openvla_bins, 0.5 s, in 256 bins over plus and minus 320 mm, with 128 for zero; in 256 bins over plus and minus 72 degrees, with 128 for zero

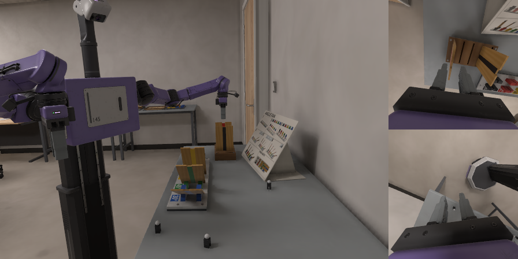R -344 60 684, 5 98 19, -58 -12 81, 30. L 182 -80 1681, 4 98 19, -8 19 -98, 30. Base. Camera 472, -5 -98 -19

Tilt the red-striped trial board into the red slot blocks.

128 128 128 128 128 128 81 128 128 128 128 128 128 81 128 128 128
